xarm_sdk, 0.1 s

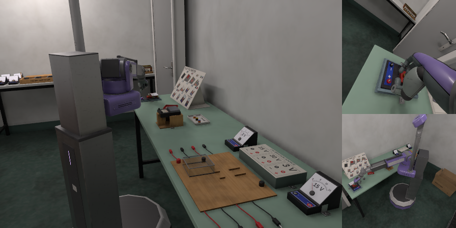R 631 511 79, 0 0 -100, 74 68 0, 3, tips 18 32 104, 18 64 105, 7 36 87, -9 31 78, -18 32 70. Base. Camera -777 -1274 606, 67 68 -31, 71 -71 -4
arm.set_servo_cartesian([631.2, 510.8, 79.2, -180.0, 0.2, 132.5])
arm.set_gripper_position(29)
arm.move_thumb(17.7, 31.5, 103.8)
arm.move_index(18.2, 63.5, 105.2)
arm.move_middle(6.7, 35.9, 86.5)
arm.move_ring(-8.5, 31.4, 78.4)
arm.move_little(-18.3, 32.0, 70.0)
base.move(0.0, 0.0, 0.0)

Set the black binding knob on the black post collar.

arm.set_servo_cartesian([631.2, 510.8, 79.1, -180.0, 0.2, 132.5])
arm.set_gripper_position(209)
arm.move_thumb(18.2, 17.5, 115.8)
arm.move_index(18.2, 81.7, 117.9)
arm.move_middle(5.1, 52.9, 106.1)
arm.move_ring(-8.5, 31.2, 77.8)
arm.move_little(-18.2, 32.2, 69.7)
